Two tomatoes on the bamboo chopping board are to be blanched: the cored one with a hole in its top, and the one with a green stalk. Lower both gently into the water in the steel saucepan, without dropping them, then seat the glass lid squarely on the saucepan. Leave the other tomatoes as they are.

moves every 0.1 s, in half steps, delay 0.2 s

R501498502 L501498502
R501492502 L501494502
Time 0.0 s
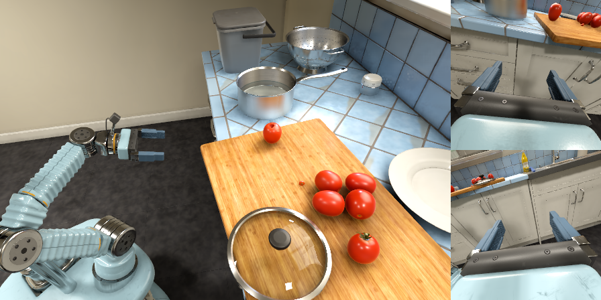C543 R370646232600507498498504400094e271644302 L441641407596524514513502401094e365639323

R500480500e500482500 L500482500e500482500
R500462500e500464500 L500464500e500464500
R500450500e500454500 L501450502e500454500
R501444502e501454502 L501444502e501454502
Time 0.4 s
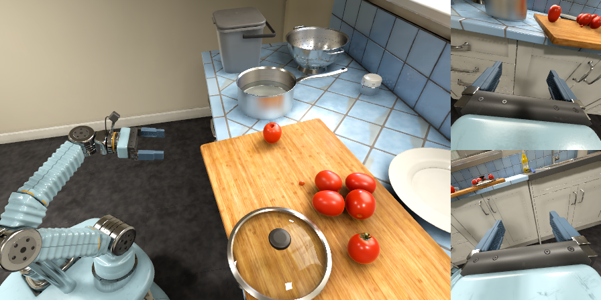C543 R370643232600507498498504400094e272643302 L441638407596524514513502401094e365638323

R501446502e501454502 L501446502e501454502
R501452502e500456500 L498452501e500456500
R501454502e500458500 L500456500e500456500
R501454502e500456500 L501456502e500456500
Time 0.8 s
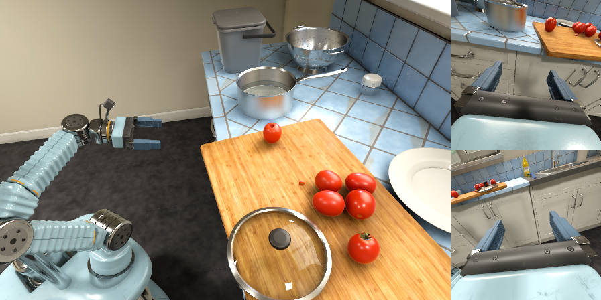C543 R370633232600507498498504400094e272633302 L441627407596524514513502401094e365628323

R501460502e498456501 L501460502e500456500
R498472501e497462500 L501472502e497462500
R498486501
hold
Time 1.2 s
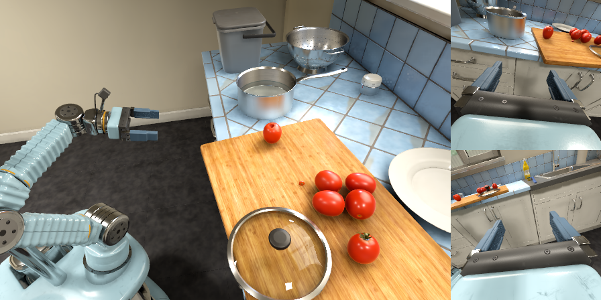C543 R370625232600507498498504400094e272624302 L441619407596524514513502401094e365620323

hold
hold
hold
L516494506500494497484
L537490511500488497500
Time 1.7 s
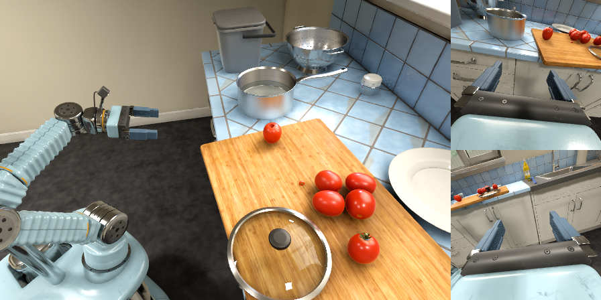C543 R370624232600507498498504400094e271622302 L441619407596524514513502401094e365617323

L561484513501482494500
L576478517501478492500
L586476520502474489500e558500481
L592476523502472489500e562502483
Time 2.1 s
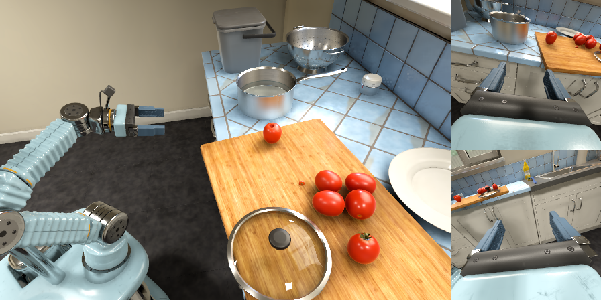C543 R370624232600507498498504400094e272622302 L448617408595522521521502402078e369617321

L595476523502470489500e543498494
L592474523502472489500e523492508
L580476519502474489500e516488516
L566480514503478490500e516488516
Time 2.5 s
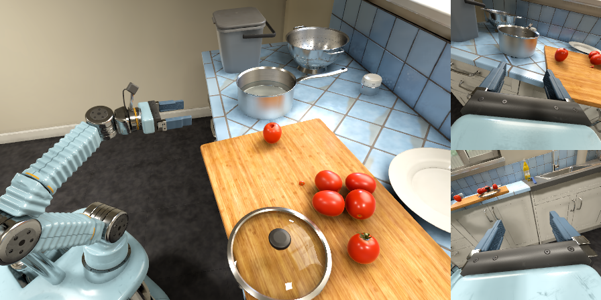C543 R370624232600507498498504400094e271622302 L466613412591515539539501408078e379617319

L540486508503486493500e510492510
hold
hold
hold
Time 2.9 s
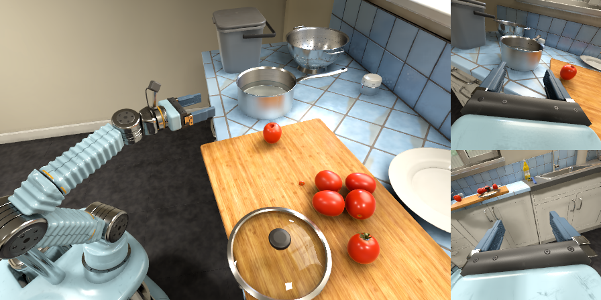C543 R370624232600507498498504400094e271622302 L480609415585509552552500415078e383614321

hold
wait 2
L500494503
hold
hold
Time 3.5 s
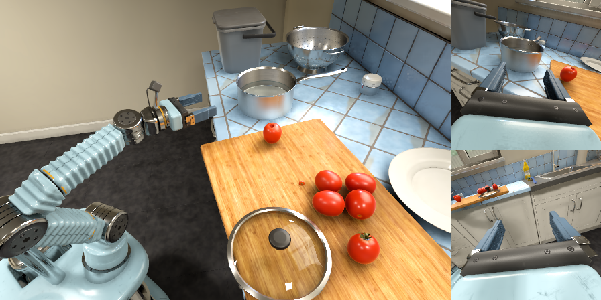C543 R370624232600507498498504400094e271622302 L480609415585509552552500415078e382614322

hold
L501496502
L508490504503500500500
L519480506506498498500e497488520
L535468507509498496500e493480535
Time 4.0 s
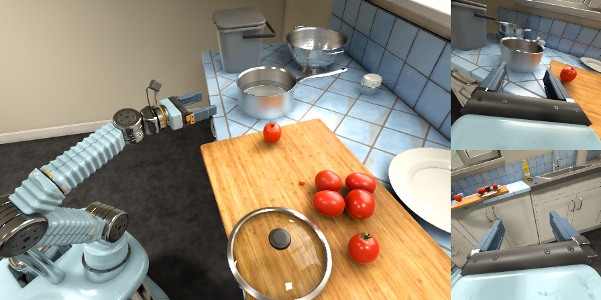C543 R370624232600507498498504400094e271622302 L480608415585508552552500415078e383614322

L548456505511496495500e492474547
L558448503513494494500e497472558
L567444497511492492500e498470570
L572444491508492494500e505470580
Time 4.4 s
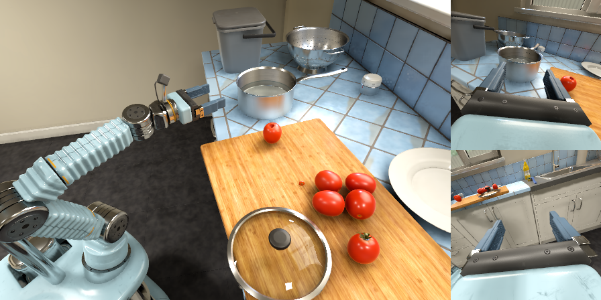C543 R370624232600507498498504400094e271622302 L488601416584503554554505416078e382611328

L570450482502490496500
L569456473496490498500
L561472464488490504500
L552490456481492511500e532486593
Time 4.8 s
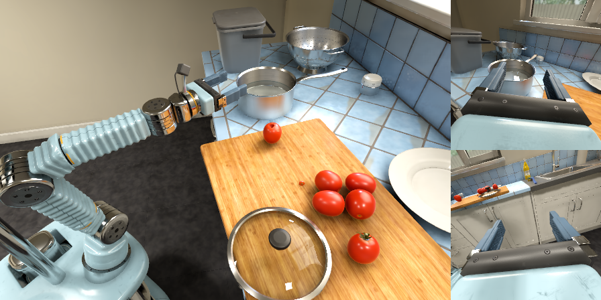C543 R370624232600507498498504400094e271622302 L503591414580497560560506420078e383604344

L542506448476494517500e537492589
L530522442471498525500e544496582
L520532439470504531500e545502571
L511538436470508534500e544506562
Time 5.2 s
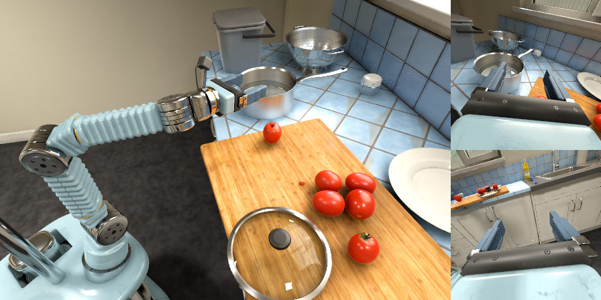C543 R370624232600507498498504400094e271622302 L513590404576514563564501423078e389601363

L502538437471512535500e544510552
L494534443476514535500e539510541
L491528453481514528500e532510531
L490520465488512521500e523508523
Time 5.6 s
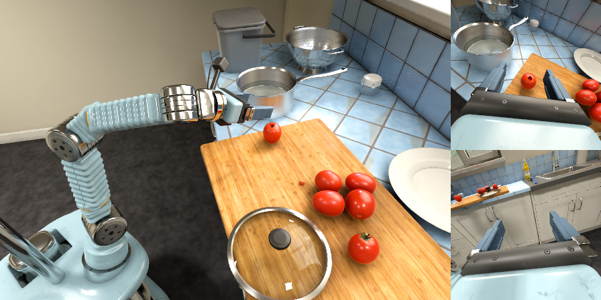C543 R370624232600507498498504400094e271622302 L515598391573544553559499419078e399602376

L492512479492508513500e515506514
Le506502505
hold
hold
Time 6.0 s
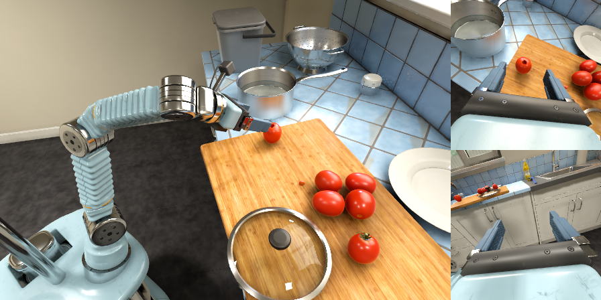C543 R370624232600507498498504400094e272622302 L513602384570557543553500415078e404604380

L510516510500500500497
L521536519
L531552527
L535556529
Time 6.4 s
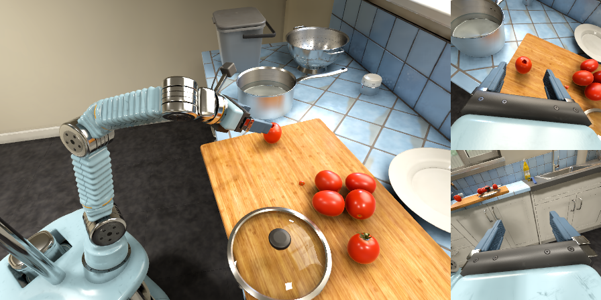C543 R370624232600507498498504400094e272622302 L514605385570557543553500415078e404604381

L537552528
L536544526499498498497
L529532521
L523522515500500500497
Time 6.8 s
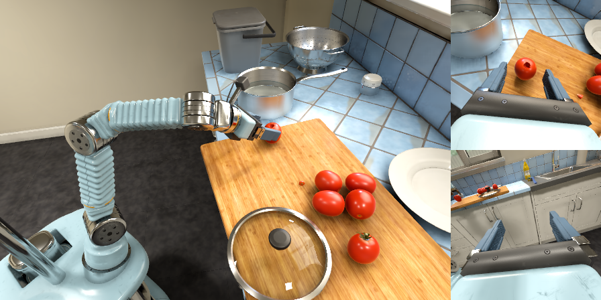C543 R370624232600507498498504400094e272622302 L522616391570557543553500415072e406605383

L516514513
L513510511500500500497
L506504505
L501498502500500500497
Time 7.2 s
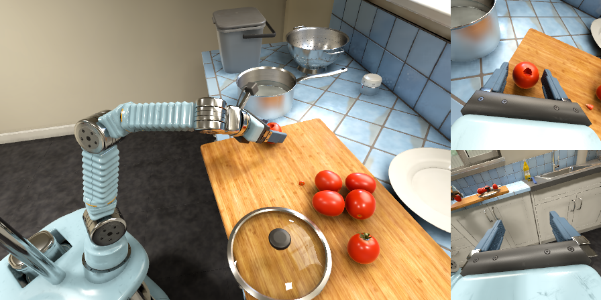C543 R370624232600507498498504400094e272622302 L527621394569557544553500415066e410606385

hold
L498496501500500500497
hold
L500498500500500500497
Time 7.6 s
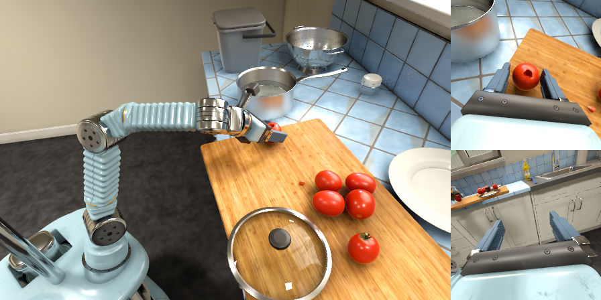C543 R370624232600507498498504400094e272622302 L527621394569557544553500415060e411607386

hold
L497496500500500500497
L497496500
L497496500499500498497
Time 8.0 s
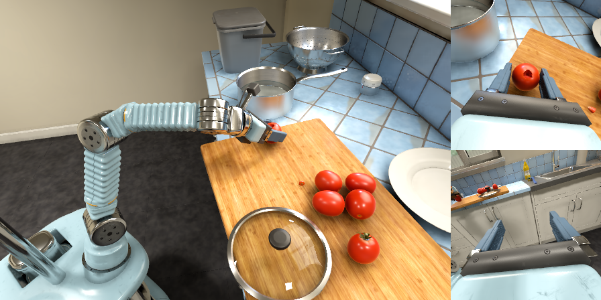C543 R370624232600507498498504400094e272622302 L527622394569558544553500415054e411607386

hold
L498498501500500500497
hold
hold
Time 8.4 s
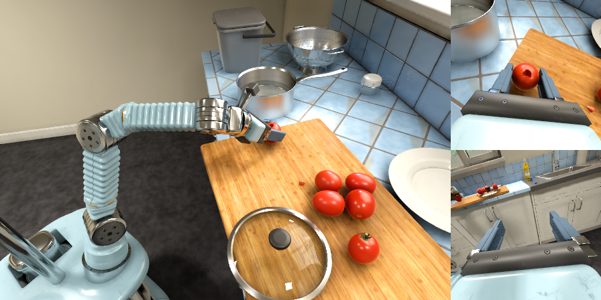C543 R370624232600507498498504400094e272622302 L527621394570557543553499415051e411607386

hold
L500490503
L499472513499496498500
L499450526499492496500
L499424540499488491500
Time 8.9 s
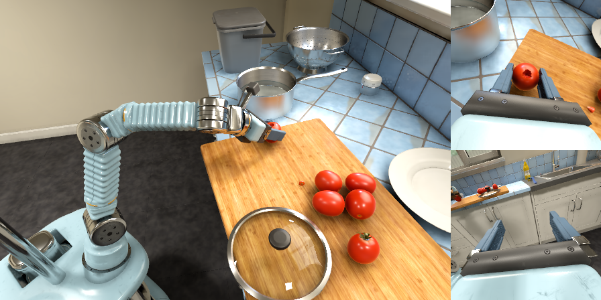C543 R370624232600507498498504400094e272622302 L527621395569558544553500415050e411607386

L499412557499484488500
L498412577500478486500
L498422590500474483500
L497436600501470480500
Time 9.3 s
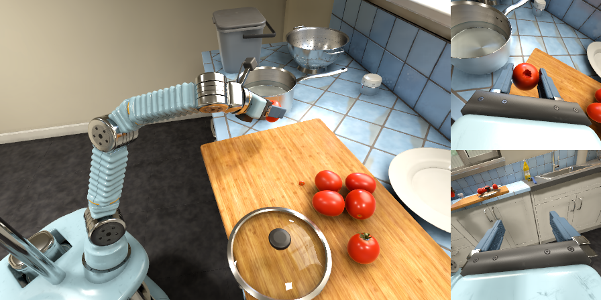C543 R370624232600507498498504400094e272622302 L527606404568554550561495421050e416609389

L498452607499468478500
L497470613499466478500
L497484610499466478500
L497496610501468477500
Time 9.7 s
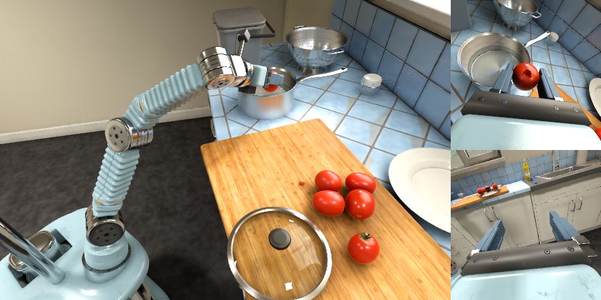C543 R370624232600507498498504400094e271622302 L527595425563546563575485435050e425614392

L497504600501470480500
L495506582501476484497
L496504557500482490500
L496498530500490493500
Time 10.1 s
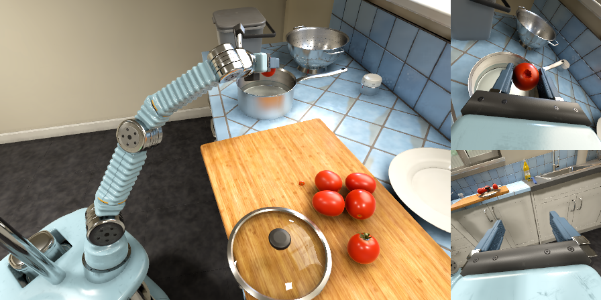C543 R370624232600507498498504400094e271622302 L527595446554538575584474453050e430618395

hold
hold
L496496498
hold
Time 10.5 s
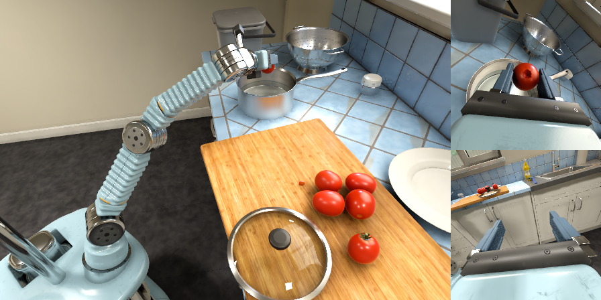C543 R370624232600507498498504400094e272622302 L527596452550536578586470458050e433620396

L497496500
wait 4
L496494498
hold
hold
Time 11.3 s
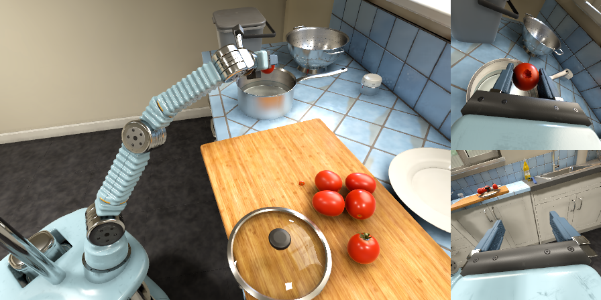C543 R370624232600507498498504400094e272622302 L527596452551536578586470458050e433620396

hold
L505510511500496500500
L514526527497492500500
R500498500 L523544540494490499500
L526552543493490500500
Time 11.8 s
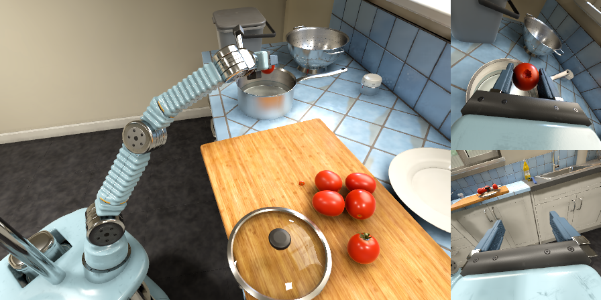C543 R370624232600507498498504400094e272622302 L528597453549537579587470460050e433621396

L521552537491492501500
L513550525490496503500
L503544515487500502500
L499542508485502503500
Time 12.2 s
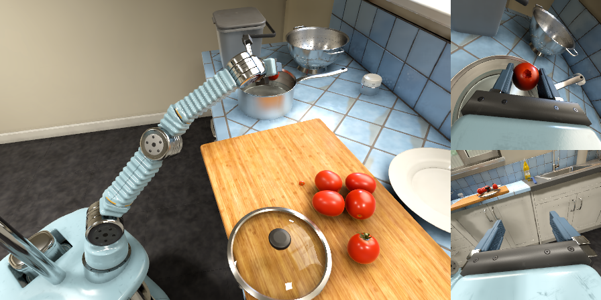C543 R371624232600507498498504400094e272622302 L533609461544542579589469467050e443629396

L495544503482504506500
L493544500483506507500
L493534500485506506500
L494524499488504504500
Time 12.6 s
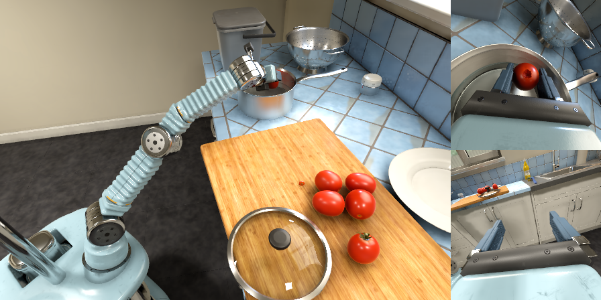C543 R371624232600507498498504400094e272622302 L533619463544552574590468469050e443630400

L496514498
L496508498498502501510
hold
hold
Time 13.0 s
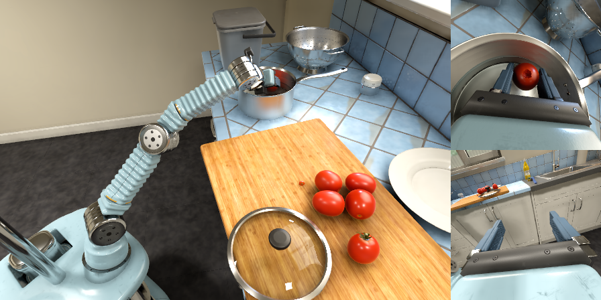C543 R371624232600507498498504400094e272622302 L533624463544557569590468469050e440630403

hold
hold
hold
hold
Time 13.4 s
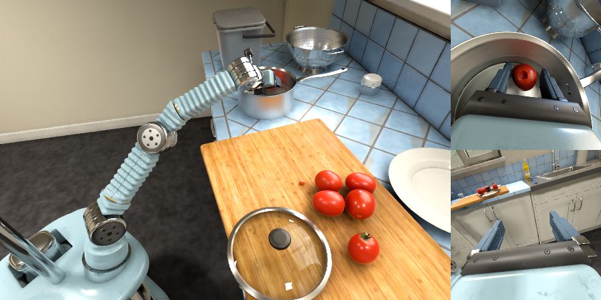C543 R371624232600507498498504400094e272622302 L533624463545557569589469468060e439629403

L500472500505498497500
L499446496511496495500
L497422482518498494500
L493410466522504497500
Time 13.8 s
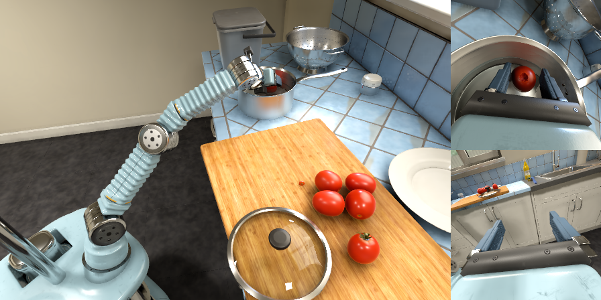C543 R371624232600507498498504400094e272622302 L533621463545555570589468468060e440629403

L488410442523514498500
L485418420523522498518e419436506
L485432403520530501500
L493448390517534503500
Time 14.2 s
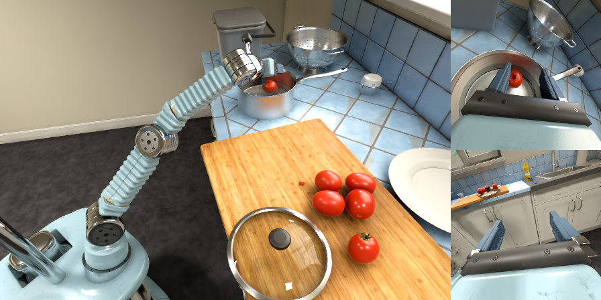C543 R371624232600507498498504400094e272622302 L532605454550544575587472459061e440626397

L502466386513536505500
L507478382509538506500
L511490381507540507500
L514498382506540508500
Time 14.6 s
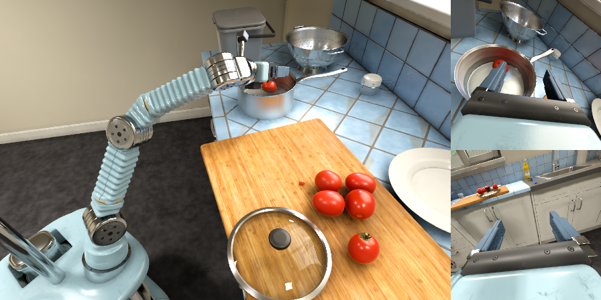C543 R371624232600507498498504400094e272622302 L531596432566537566575480437078e424615395

L515502384504540509500
L517502382503540508500
L515502384503540508500
L515504384503540508500
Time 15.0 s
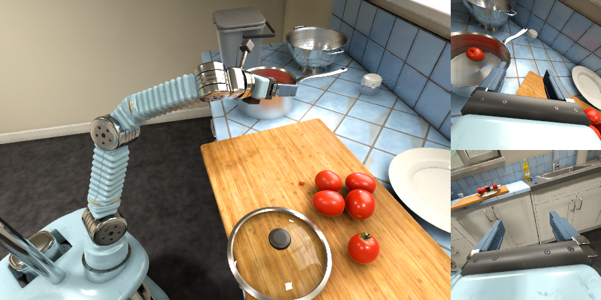C543 R371624232600507498498504400094e272622302 L534596408579538547555486418078e417610390

L514504385506540508500
L514504382506540508500
L513502380503538508500
L513504380503538508500
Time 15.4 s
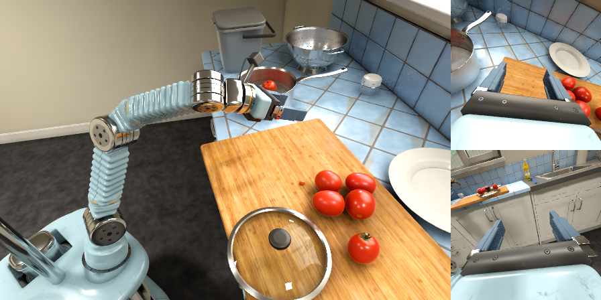C543 R371624232600507498498504400094e272622302 L537597384587542526531492405078e417610389

L513506380505538507500e558528498
L514508378505538507500e563530489
L512508379505534507500
L511510377503530505500
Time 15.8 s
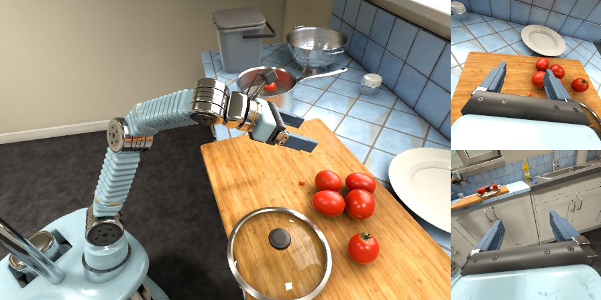C543 R371624232600507498498504400094e272622302 L539599359589546503506496400078e426614389

L510512380503528505500
L510514383503526505500
L511516384503524505500
L510514390502522503500
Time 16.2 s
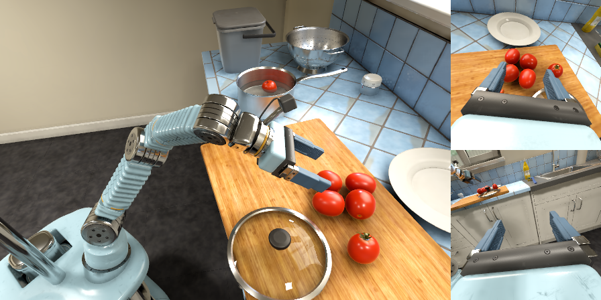C543 R371624232600507498498504400094e272622302 L542602335585550486485499401078e438619382

L507510409501518502500
L504506433501514502500
L503502466
L501500487
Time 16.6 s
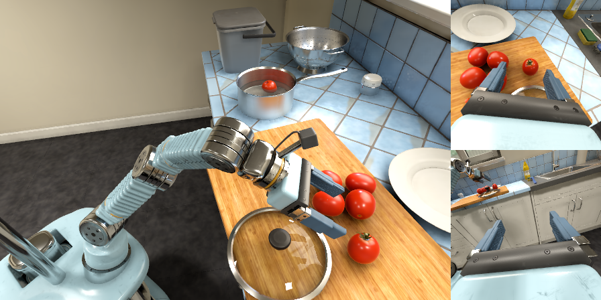C543 R371624232600507498498504400094e272622302 L543605314581553476471500404078e446624367

hold
hold
hold
hold
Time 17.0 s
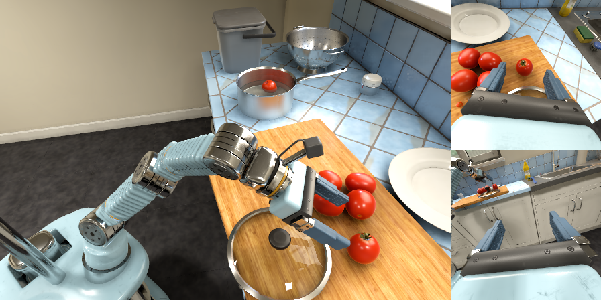C543 R370624232600507498498504400094e271622302 L544606311581553474469501405078e447625362

hold
L498496504
hold
hold
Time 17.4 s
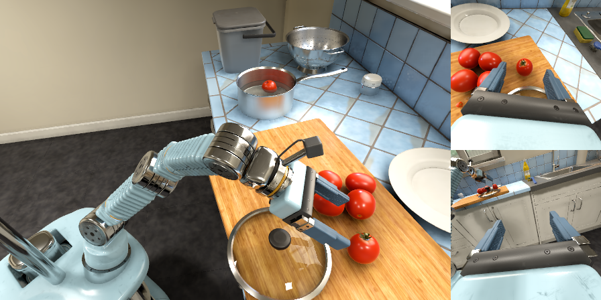C543 R371624232600507498498504400094e271622302 L544606311581553474469501405078e447625362

hold
hold
hold
Le490492500
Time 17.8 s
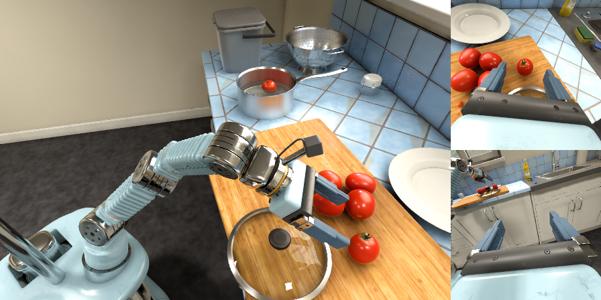C543 R371624232600507498498504400094e271622302 L544606311581553474469501405078e447625363

hold
Le486486498
hold
Le489490498
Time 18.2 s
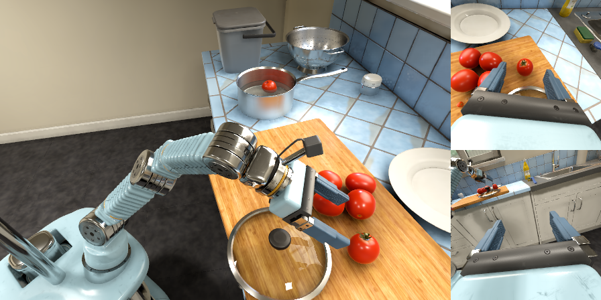C543 R371624232600507498498504400094e272622302 L544606311581553474469501405078e446624363

hold
hold
hold
L515512497498500501497
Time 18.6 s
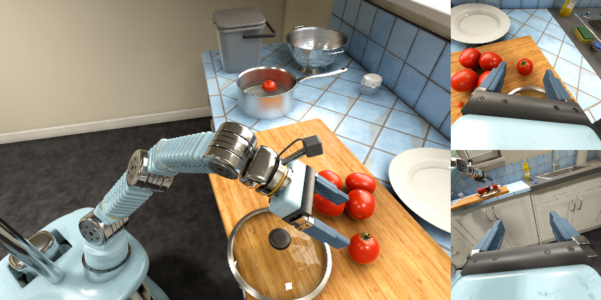C543 R371624232600507498498504400094e271622302 L544606311581553474469501405078e443622362

L530526491
L541540485500502500497
L543542484499502498500
L539542489499500498497
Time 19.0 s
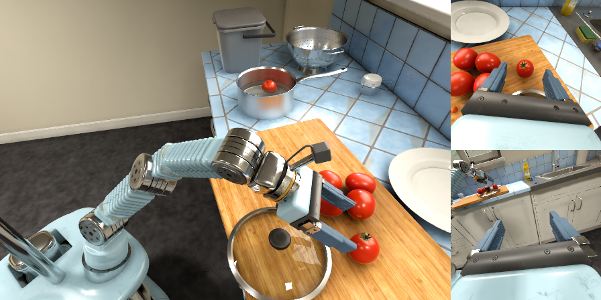C543 R371624232600507498498504400094e271622302 L548610310580554474469500405072e445624361

L530540491
L521530495500500500497
L515520497
L510514497500500500497
